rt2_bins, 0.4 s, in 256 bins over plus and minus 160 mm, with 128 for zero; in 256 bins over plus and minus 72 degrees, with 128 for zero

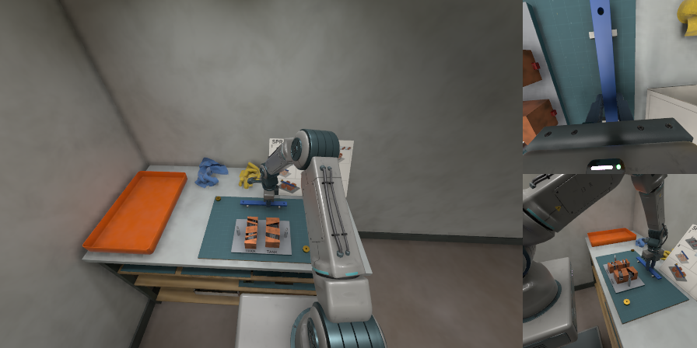R 606 136 832, 0 0 -100, 100 -1 0, 23. Base. Camera 6 153 1594, 73 2 -69, 3 -100 0

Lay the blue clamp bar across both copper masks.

0 127 128 139 128 128 128 227 128 128 128
